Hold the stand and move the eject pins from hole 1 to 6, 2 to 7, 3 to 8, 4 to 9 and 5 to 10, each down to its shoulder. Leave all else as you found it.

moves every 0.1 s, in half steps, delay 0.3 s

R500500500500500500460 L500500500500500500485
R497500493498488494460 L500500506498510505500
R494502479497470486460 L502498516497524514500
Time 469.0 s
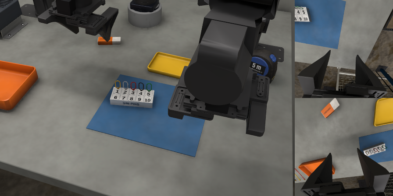C543 R469593402499600503595502469075 L529592342500600502594500467075

R491502471495452481475 L502498527495538521500
R492502467493440475500 L498496533492546524500
R493502464487434473500 L495498536491552527500
R496502463483430472500 L491498538489556528500
R501500459478426472500 L484498543487558528500
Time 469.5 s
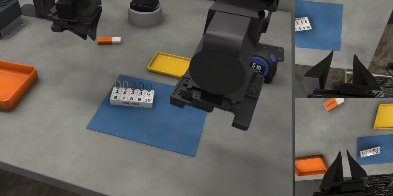C543 R467593398509600502599491495018 L528592346490599501585509448060

R508498458477424473500 L479498545486560529500
R515498456472424472500 L470500546484560530500
R521498455468426474500 L465500543482560531500
R529500459465428475500 L462500545479558529500
R536504465464430478500 L457500544479554529500
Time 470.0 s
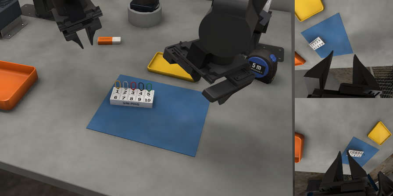C543 R467593390529596498584475548018 L525592354470595501554517418060

R535506467464436479500 L456500543480550527500
R536502471465442481500 L457498538481546524500
R532498473468450482500 L462500534483540522500
R530494478471458486500 L467500530484534519500
R524492484477468490500 L474502523488526513500
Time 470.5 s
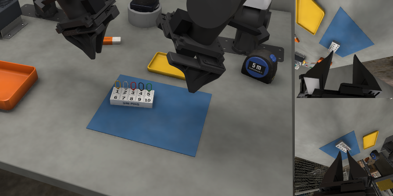C543 R474593382549587495540483590018 L516592364450587504510510401060

R517492489482478492500 L482500515491518510500
R510494492489488494500 L488500509494510507500
hold
hold
hold
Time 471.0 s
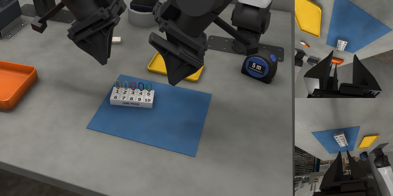C543 R479593377558581493513499599018 L510593369442581507488500401060

R509506501500496500500 L485516506501502502500
R516516502500494500500 L473534508
R520526501499492498500 L468546512
R519528499499492498500 L469548514500502500500
R515532501501494497500 L473548513498502501500
R513532501502494499500 L476548511499502503500
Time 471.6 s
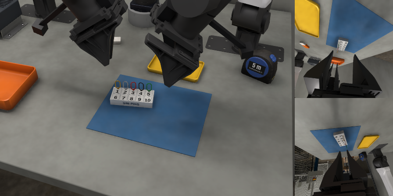C543 R481594377559581494511499599018 L507596370441580507487499401060

R512532504 L482548509
R512530504502496499500 L488544507500502500500
R508526503 L493540505
R505522502 L500536504
R503518501 L501528504
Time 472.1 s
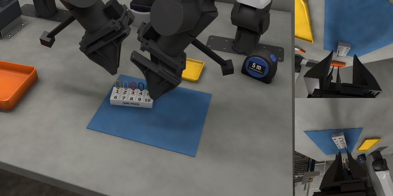C543 R484600377559580496507500600018 L501607372440579507485498401060

R501514502 L501520504
R503512503 L501512502
hold
hold
R501506502
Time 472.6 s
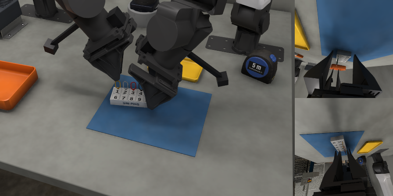C543 R485603377560580497506500600018 L500612372440579507485497401060

L501506504501500497476
hold
hold
hold
hold
L501504502502498499495
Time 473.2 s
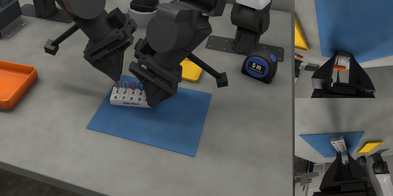C543 R485604377560580497506500600018 L500613373440580507485497401039

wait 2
R497512499502500499496
R495518498
R497520499
R498520501
R498516501
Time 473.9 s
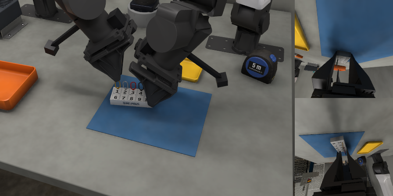C543 R485605377560580497506499600014 L500613373440579507485498401039

R498512501
R500506500499500498500
R499502498
R500500500
R500500500500498500494
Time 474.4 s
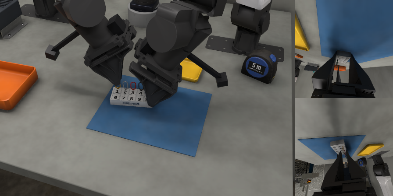C543 R485607377560580497506499600014 L500613373440579507485498401039

hold
hold
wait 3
R500498500500500500497
hold
hold
